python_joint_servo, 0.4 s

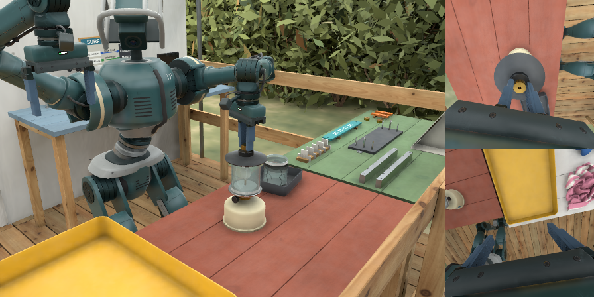R joints -4 123 30 89 -55 111 -164, 349 -425 429, 0 0 -100, 0 -100 0, 110. L joints 103 12 -87 76 101 -98 -42, 492 13 250, 0 -1 -100, -95 30 0, 25. Torso joints 368. Base. Camera 1115 -795 632, -62 70 -36, 75 66 0
right.servo_j([-0.071, 2.143, 0.518, 1.553, -0.960, 1.942, -2.866])
right.gripper.move(0.110)
left.servo_j([1.790, 0.212, -1.521, 1.327, 1.762, -1.708, -0.739])
left.gripper.move(0.025)
torso.move(0.368)
base.move(0.000, 0.000, 0.000)

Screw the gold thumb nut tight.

right.servo_j([-0.072, 2.142, 0.517, 1.555, -0.960, 1.940, -2.866])
left.servo_j([1.760, 0.210, -1.479, 1.328, 1.721, -1.734, -1.595])
left.gripper.move(0.019)
